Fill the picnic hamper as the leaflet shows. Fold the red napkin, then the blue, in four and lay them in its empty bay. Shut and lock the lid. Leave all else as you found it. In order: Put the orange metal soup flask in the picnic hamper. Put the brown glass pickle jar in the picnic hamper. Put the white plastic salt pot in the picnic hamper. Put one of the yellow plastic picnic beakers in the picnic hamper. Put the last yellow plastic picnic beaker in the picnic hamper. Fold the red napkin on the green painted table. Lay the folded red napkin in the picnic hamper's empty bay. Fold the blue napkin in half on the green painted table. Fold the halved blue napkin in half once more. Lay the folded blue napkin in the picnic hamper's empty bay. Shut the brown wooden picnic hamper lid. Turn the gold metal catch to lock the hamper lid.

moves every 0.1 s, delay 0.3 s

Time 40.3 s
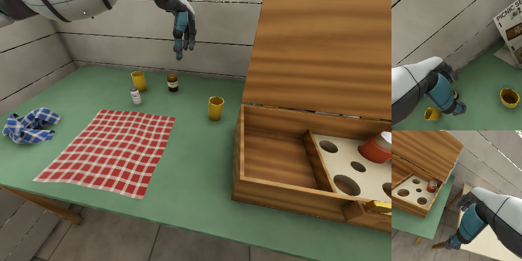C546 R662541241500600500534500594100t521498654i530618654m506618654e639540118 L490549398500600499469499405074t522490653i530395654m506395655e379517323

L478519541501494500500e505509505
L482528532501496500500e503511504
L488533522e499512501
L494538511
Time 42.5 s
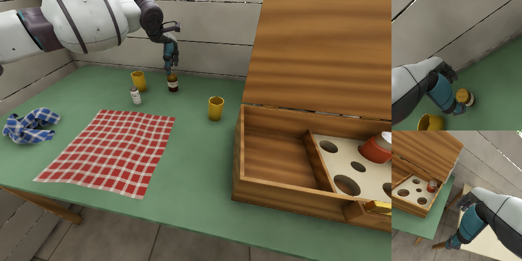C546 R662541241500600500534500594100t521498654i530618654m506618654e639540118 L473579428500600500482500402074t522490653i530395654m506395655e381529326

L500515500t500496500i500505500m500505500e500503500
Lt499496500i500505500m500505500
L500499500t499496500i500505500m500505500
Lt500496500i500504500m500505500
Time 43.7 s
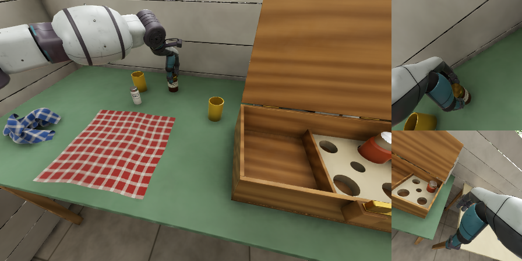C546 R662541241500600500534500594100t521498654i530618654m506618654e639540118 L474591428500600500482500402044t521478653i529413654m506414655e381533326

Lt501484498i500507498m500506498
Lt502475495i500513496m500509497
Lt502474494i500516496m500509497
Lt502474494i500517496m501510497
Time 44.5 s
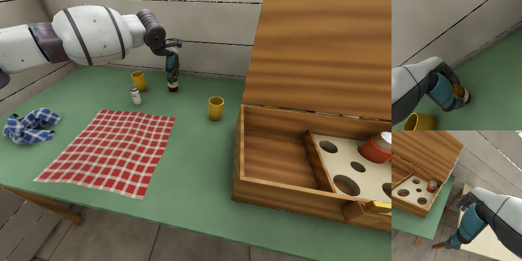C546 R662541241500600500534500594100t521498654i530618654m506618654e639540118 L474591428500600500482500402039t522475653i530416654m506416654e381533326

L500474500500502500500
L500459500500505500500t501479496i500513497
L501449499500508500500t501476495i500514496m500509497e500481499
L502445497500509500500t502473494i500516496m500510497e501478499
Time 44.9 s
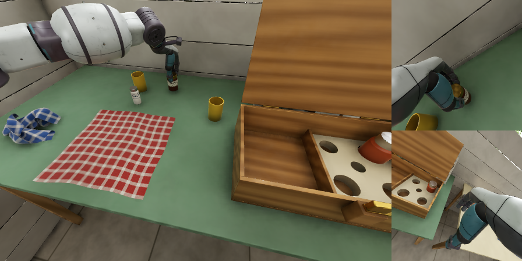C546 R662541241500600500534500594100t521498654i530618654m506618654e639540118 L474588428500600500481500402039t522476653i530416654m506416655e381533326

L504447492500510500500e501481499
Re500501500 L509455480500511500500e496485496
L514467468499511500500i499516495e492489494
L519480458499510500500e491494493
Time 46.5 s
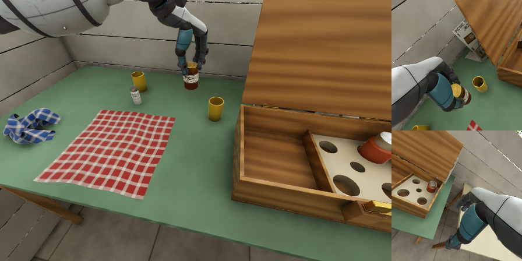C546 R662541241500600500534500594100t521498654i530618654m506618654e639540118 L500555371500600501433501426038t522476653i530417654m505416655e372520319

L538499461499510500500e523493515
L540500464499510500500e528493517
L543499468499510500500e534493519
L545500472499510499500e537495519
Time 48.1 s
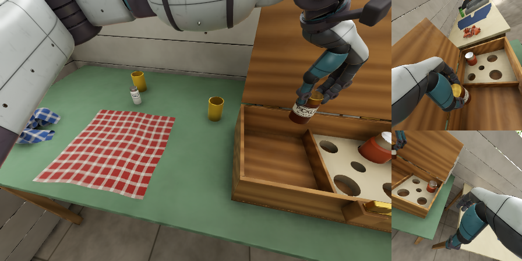C546 R662541241500600500534500594100t521498654i530618654m506618654e639540118 L577554329499600500404499473039t522476653i530417654m505416655e436513342

L551506496501509499500e547509496
L541516497501507499500t501474494m501510496e538512496
L528529498500504499500e525518498
L514535500e512519500
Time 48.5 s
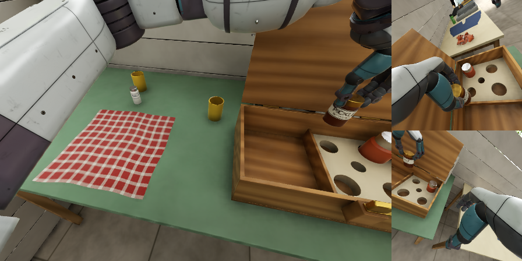C546 R662540241500600500534500594100t521498654i530618654m506618654e639540118 L599555327499600500401499486039t522476653i530417654m505416655e458514342

L504537500e503520502
L500523501
hold
hold
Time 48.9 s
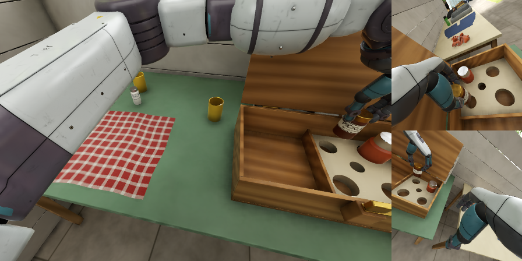C546 R662541241500600500534500594100t521498654i530618654m506618654e639540118 L610568326499600500400499491039t521476653i530417654m506416655e471522341

hold
hold
hold
L499509500
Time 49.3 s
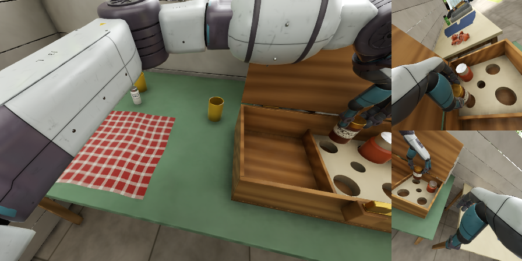C546 R662541241500600500534500594100t521498654i530618654m506618654e639540118 L610572326500600500400500491039t521476653i530417654m506416654e471524341

L498518499
L498522499
L499519500
L499516500
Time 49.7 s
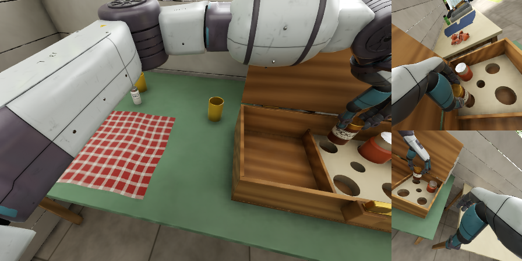C546 R662541241500600500534500594100t521498654i530618654m506618654e639540118 L610574326500600500400500491039t521476653i530417654m506416654e471525341

L499513500e498504501
L500513500e501502500
L500513500
L500513500
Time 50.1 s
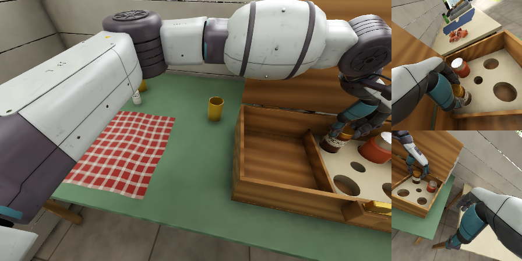C546 R662541241500600500534500594100t521498654i530618654m506618654e639540118 L609582326500600500400500491039t521476653i530417654m506416654e470530342

L499513500
L500507500
hold
hold
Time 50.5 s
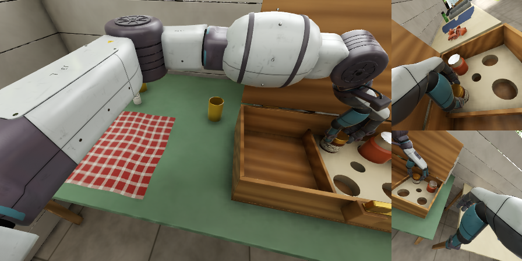C546 R662541241500600500534500594100t521498654i530618654m506618654e639540118 L609588326500600500400500491039t521476653i530417654m506416654e470532342

Lt501486498i499508498m501505498
Lt501500500i500501500m500501500
L500500500t500501500i500499500m500499500
L500499500
L499497500t500500499i500499500m500499500
L497492500t500501500i500499500m500499500
L497479500t500504500i500495500m500495500
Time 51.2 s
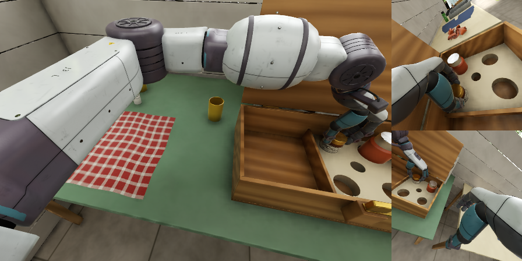C546 R662541241500600500534500594100t521498654i530618654m506618654e639540118 L610589326500600500400500491042t522478653i530416655m505415655e470533342

L495467499500499500500t500506500i500488499m500488499e496480500
L488460498500496500500t500506500i500487500m500487499e491473500
L478461495500494500500t500503500i500492500m500493500e481473501
L464475492500494500500t500499500
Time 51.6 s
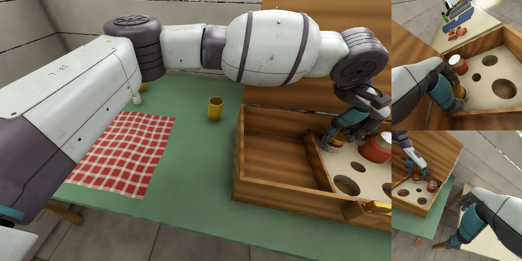C546 R662541241500600500534500594100t521498654i530618654m506618654e639540118 L609585326500600500400500491046t521479653i530413655m505413655e469531342

L451492489500494500500
L445500489500494501500e452494503
L445500489499494501500e451495501
L445500491499495501500e449497499
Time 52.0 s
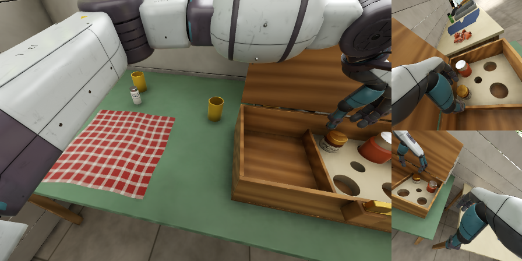C546 R662541241500600501534500594100t521498654i530618654m506618654e639540118 L599570324501600500401501484062t521484653i530401654m505401654e460521343

L444501495499495501500e446499497
L444501501499494501500e445499494
L445502507499493501500e445499491
L446500513500494501500
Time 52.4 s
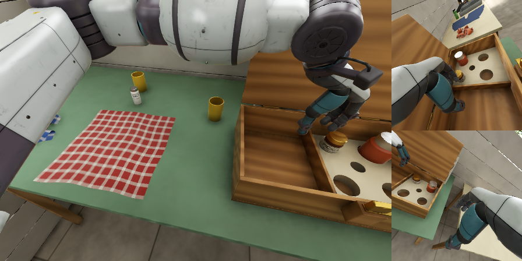C546 R662541241500600501534500594100t521498654i530618654m506618654e639540118 L576570319501600500403501476060t521482653i530401654m505402655e439520343

L447502518500494502500
L450500524499494501500e447504483
Re500500500 L452501529499494501500
L453501531500494501500e453505480
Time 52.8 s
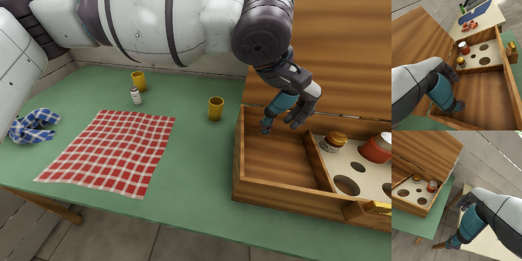C546 R662541241500600501534499594100t521498654i530618654m506618654e639540118 L553570322501600501406501467060t521482653i530401654m505402655e415520340

L453502532499494501500e455505478
Re501499502 L455497533500495501500
L454501531500495501500
L454501531500494501500e463506476
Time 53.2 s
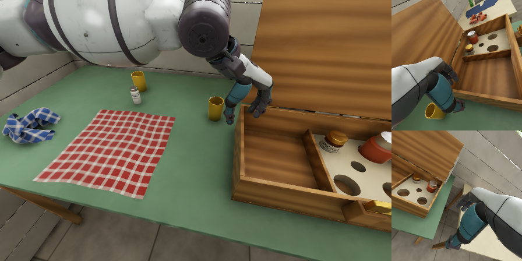C546 R662541241500600500534500594100t521498654i530618654m506618654e639540118 L532570333501600500409500458060t521482653i530401654m505402655e392523332

L454499532500494500500e464503474
L454500532500494500500e468505475
L454501532500494501500e470507476
L455500532500494501500e474504477
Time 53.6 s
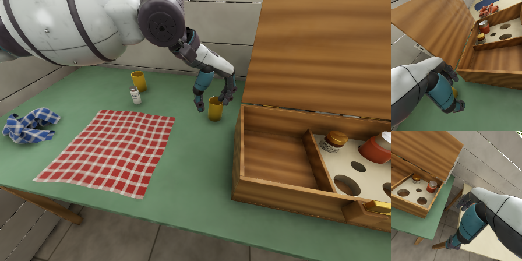C546 R662541241500600501534499594100t521498654i530618654m506618654e639540118 L512570347500600500413500451060t521482653i530401654m505402655e375526321

L455500532500494501500e477502478
L455501531500494500500
L454501531500494500500
L454500532500494501500
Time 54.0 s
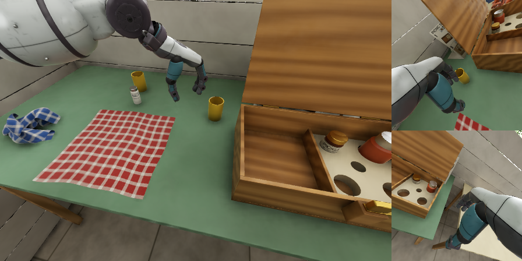C546 R662541241500600501534499594100t521498654i530618654m506618654e639540118 L492570360500600500417500444060t521482653i530401654m505402655e362528311

L454499532501494501500
L455500532501494500500e488501485
L454500532500494500500e489500486
L454500532500494501500e491500489
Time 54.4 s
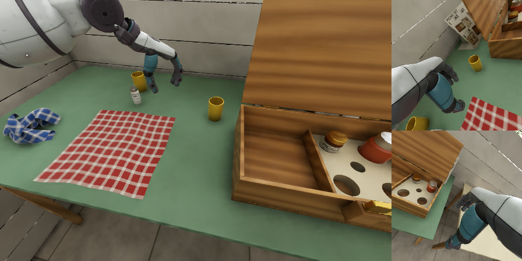C546 R662541241500600501534500594100t521498654i530618654m506618654e639540118 L472570374500600499423500437060t521482653i530401654m505402655e353530302

L455501531500494501500
L455503531501494501500
L458508529501494500500
L471521520
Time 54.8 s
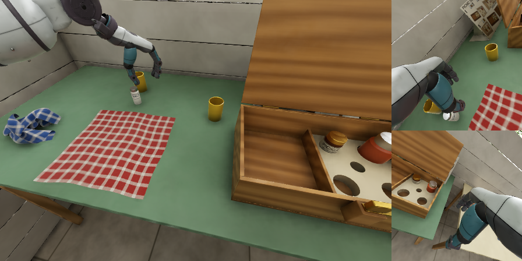C546 R662541241500600500534500594100t521498654i530618654m506618654e639540118 L453570388500600499428500430060t521482653i530401654m505402655e349531296

L485530510
L495523503
hold
hold
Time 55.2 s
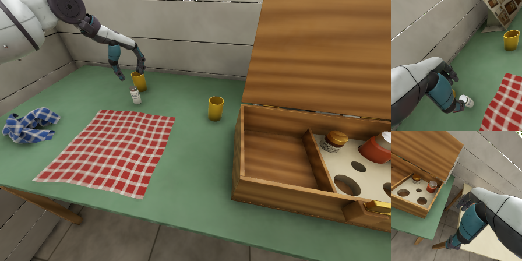C546 R662540241500600501534500594100t521498654i530618654m506618654e639540118 L436574399501600500434500425060t521482653i530401654m505402655e347533293

hold
hold
hold
L501510500t500496500i499503500m500504500
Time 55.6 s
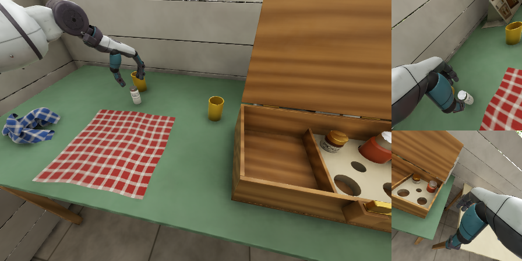C546 R662540241500600500534500594100t521498654i530618654m506618654e639540118 L435580400500600500434500425060t521482653i530401654m505402655e346534293

L501519499t500495500i499505500m500505500e500500500
L501524499t500495500i500505500m500505500
L500522500t500496500i500505500m500505500
L500524499t500496500i500505500m500505500
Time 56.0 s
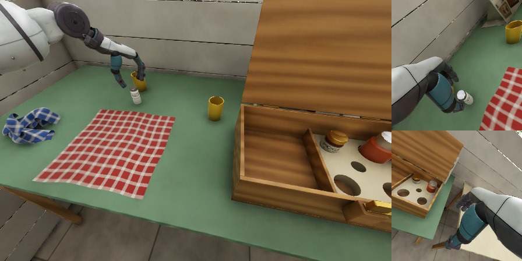C546 R662540241500600500534500594100t521498654i530618654m506618654e639540118 L435582400500600500434500425057t521481653i530403654m505404655e346534293

L500521500i500504500m500505500
L500514500t500497500i500504500m500505500
Lt500496500i500504500m500505500
Li500504500m500505500
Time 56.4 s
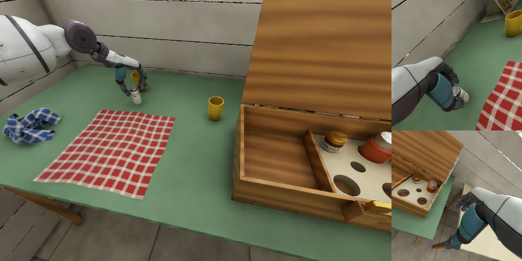C546 R662541241500600500534500594100t521498654i530618654m506618654e639540118 L435593400500600500434500425045t522475653i530410654m505410654e346536292

Lt500496500i500504500m500505500
Lt500496500i500504500m500505500
Lt500496500i500504500m500505500
Lt500496500i500504500m500505500
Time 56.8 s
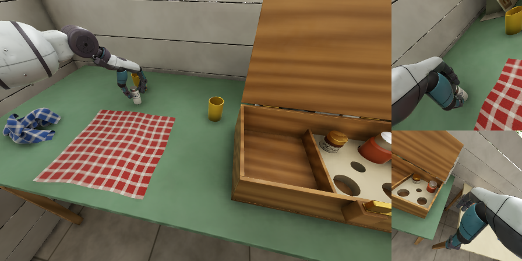C546 R662541241500600500534500594100t521498654i530618654m506618654e639540118 L435595400500600500434500425036t522472653i530414654m505417654e346537292

Lt499500500i500504500m500502500
Li500504500m500500499
Li500505500
Lt500494499i500501499m500502499
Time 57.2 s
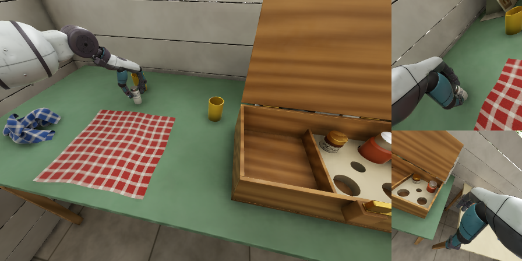C546 R662541241500600500534500594100t521498654i530618654m506618654e639540118 L435595400500600500434500425028t522469653i530419654m505421655e346537292

Lt501487497i500504498m501505499
Lt501488498
Lt501488498i500506499
L500498500t501488498m500505499
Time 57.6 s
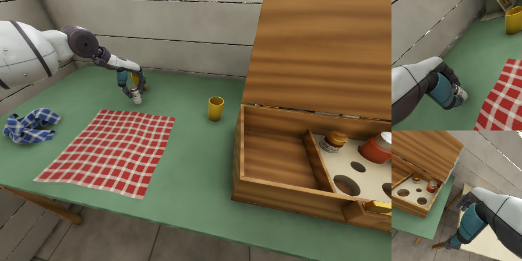C546 R662541241500600500534500594100t521498654i530618654m506618654e639540118 L435595400500600500434500425027t521469653i530421654m505422654e346537292

L500487500i500507498
L500473500500502500500t501488497m500506498
L500458500500505500500t501487497
L501448500500507500500t501486497i499508498e504488506
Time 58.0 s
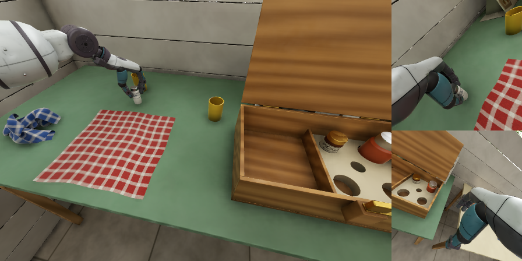C546 R662541241500600500534500594100t521498654i530618654m506618654e639540118 L435594400500600500434500425025t522467653i530421655m506421655e346537292

L503445497500508500500t501485496m500507497e505486507
L507447491500509500500t501484496i499509497e504488505
L516457479499510500500e503490504
L524468468499511500500
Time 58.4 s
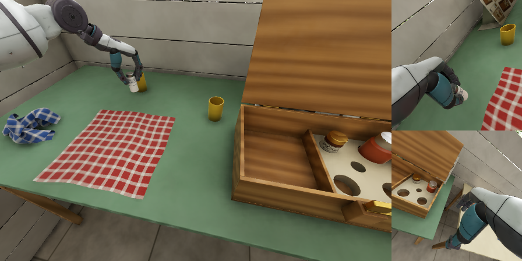C546 R662541241500600500534500594100t521498654i530618654m506618654e639540118 L435575400501600500428501430025t522467653i530421654m506422655e346534293

L531483461500510501500
L534493459500509500500
L538499460499509500500
L542501463499509500500e505497508
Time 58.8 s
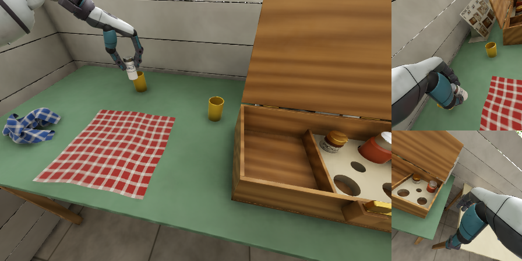C546 R662541241500600500534500594100t521498654i530618654m506618654e639540118 L443559389500600500419500442025t522467653i529422654m505422654e347530294

L547501468499509500500e510494515
L549500473499508499500e515494519
L550500477499508499500e519495523
L551500478499508500500e523495526
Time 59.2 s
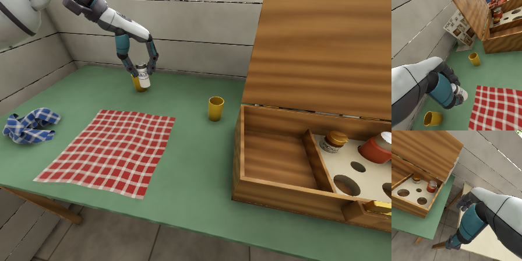C546 R662541241500600500534500594100t521498654i530618654m506618654e639540118 L460559373499600501412500453025t522467653i529422654m505422654e348529295

L552500479500508500500e526495528
L552500479500508499500e528494528
L552500480499508499500e530494528
L552500480500509499500e533493528
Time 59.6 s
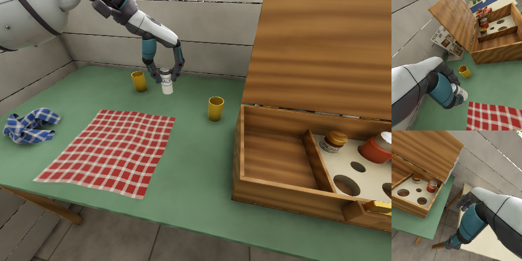C546 R662541241500600500534500594100t521498654i530618654m506618654e639540118 L481558363499600500407499464025t522467653i529422654m505422654e356527304

L552500480500509499500
L551500479500508499500
L551500479500508500500e538495526
L552500479500508500500e542492525
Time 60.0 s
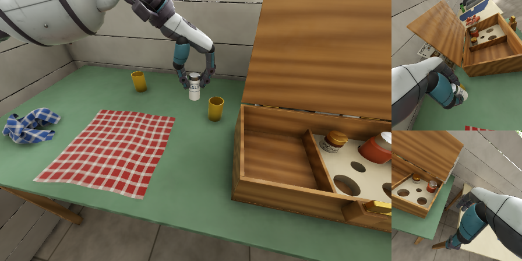C546 R662541241500600500534500594100t521498654i530618654m506618654e639540118 L504559354500600500403500476025t522467653i529422654m505422654e369524317

L552499480500508499500e543492523
L552500480500508499500e546496522
L551500480500508499500t499484496m501507497e547496520
L551499480500508499500e549497518
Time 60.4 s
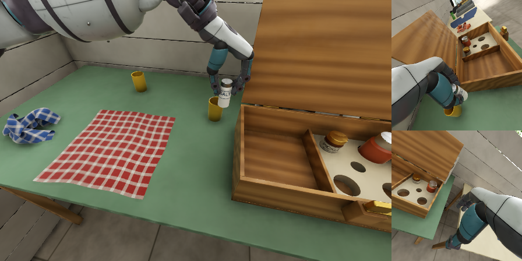C546 R662541241500600500534500594100t521498654i530618654m506618654e639540118 L526559345499600500401499488025t522467653i529422654m505422654e386521328

L551499480500508499500e551497516
L552500479500508499500e551496513
Re500500500 L551501479500508499500e551496511
L551499479501508499500
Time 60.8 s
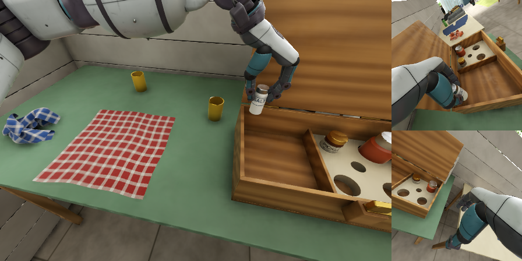C546 R662540241500600500534500594100t521498654i530618654m506618654e639540118 L548558336500600500400500500025t522467653i529422654m506422654e407519337

L551502479500508500500
L553497480500508499500e554499504
Re500500500 L551500480500508499500e554499501
L551500480501508499500e555499498
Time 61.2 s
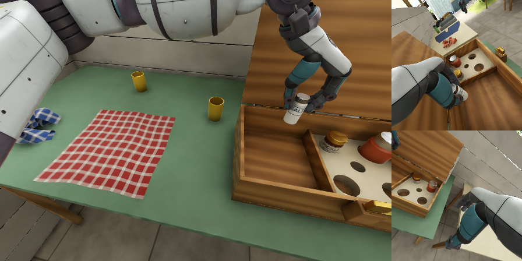C546 R662541241500600500534500594100t521498654i530618654m506618654e639540118 L570559327499600500401499512025t522467653i529422654m506422654e429518342

L552499480501508499500e555499495
Re500501499 L551502479500508499500e555505494
L551502479500508499500e553505491
L549507481500508500500e551508489
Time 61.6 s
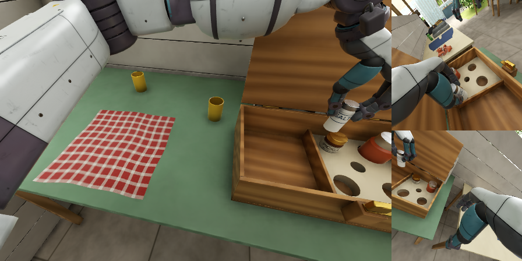C546 R662541241500600500534500594100t521498654i530618654m506618654e639540118 L593558319499600500403500524025t522467653i529422654m506422654e453517343

L541515484500507499500e542511490
Re500500500 L530528488500504499500
L516536494501502499500
L505536498
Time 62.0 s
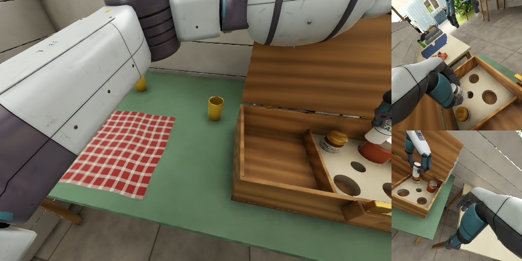C546 R662540241500600500534500594100t521498654i530618654m506618654e639540118 L614560310499600499407499536025t522467653i529422654m506422654e477519339

L499526500
L499509501
hold
hold
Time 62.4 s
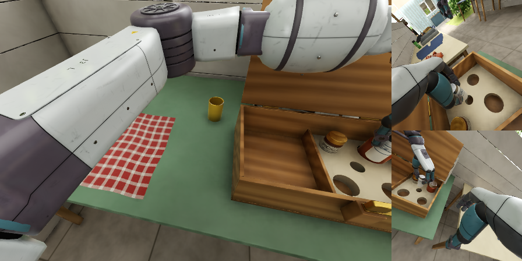C546 R662541241500600500534500594100t521498654i530618654m506618654e639540118 L620575308499600500408499538025t522467653i529422654m506422654e486527337

hold
L500500500
L499505500t500484496i500508498m501508497
L498514499
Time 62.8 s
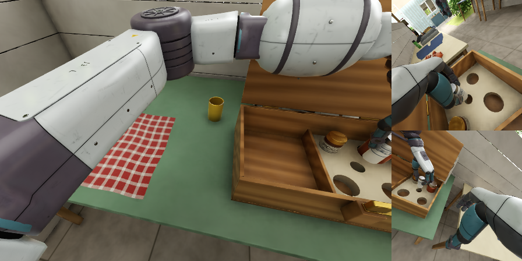C546 R662541241500600500534500594100t521498654i530618654m506618654e639540118 L620576308500600500408500538025t522467653i529422654m506422654e486528337

L498520499
L499520500
L499517500
L499514499e498505501
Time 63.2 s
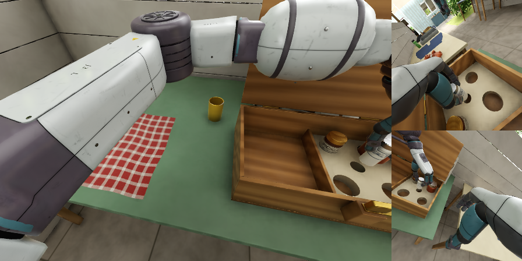C546 R662541241500600500534500594100t521498654i530618654m506618654e639540118 L620580308500600500408500538025t522467653i530421654m506422654e485530337

L500514499e498504501
L500513500
L500513500
L500513500
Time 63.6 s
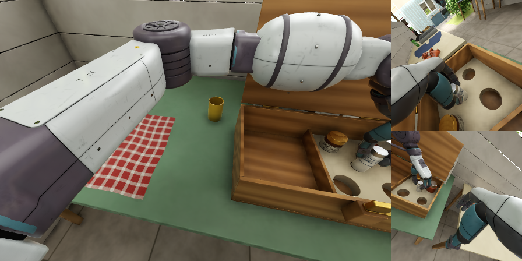C546 R662541241500600500534500594100t521498654i530618654m506618654e639540118 L619586308500600500408500538025t522467653i530422654m506422654e485534338

L500511500
hold
hold
hold
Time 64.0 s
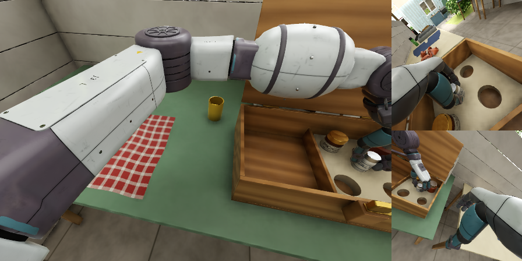C546 R662540241500600500534500594100t521498654i530618654m506618654e639540118 L619592307500600500408500538025t522467653i530421654m506422654e485536338

L500501500t501488497i500506498m500507497
Lt500496499i500502499m500502499
L500500500t499500500i500499500m500499500
L500499500t499500500
L499496501t500501500i500499500m500499500
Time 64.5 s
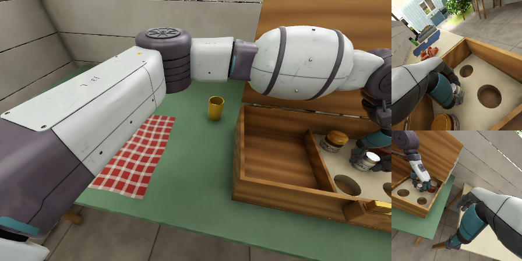C546 R662540241500600500534500594100t521498654i530618654m506618654e639540118 L619592307500600500408500538025t522468653i530422654m506422654e485537338

L498492501i500499500m500499500
L497480501500499500500t500502500i500497500m500497500e496487501
L497467501500497500500t500506500i500493500m500491500e495479501
L498455501500492500500t500508500i500490500m500488500e495468500
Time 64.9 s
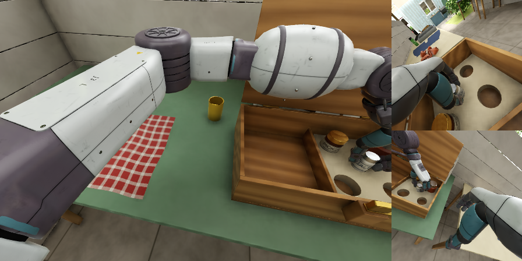C546 R662540241500600500534500594100t521498654i530618654m506618654e639540118 L619591308500600500408500538029t522470653i530420654m506420654e484537338

L497450501500487500500t500510500i500488500m500488500e494461499
L487451505500484500500t500510500i500488500m500489500e482459501
Re500499501 L474459508500483500500t500511500i500489500m500490500e470462503
L460474513500483500500t500511500i500489500m500489500e456470506
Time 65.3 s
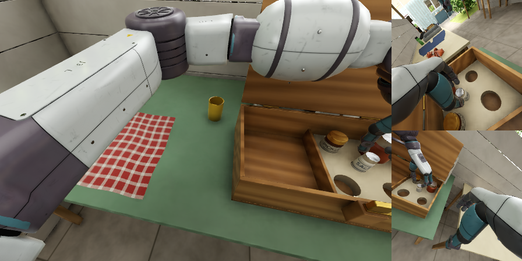C546 R662540241500600500534500594100t521498654i530618654m506618654e639540118 L618576308500600500405500530045t521476653i530411654m506410655e483529338

L451489516499485500500t500511500i500489500m500489500e448480507
L448497518499486500500i500492500m500492500
L448500517500486501500
L448501517500486501500t500501500e448491501
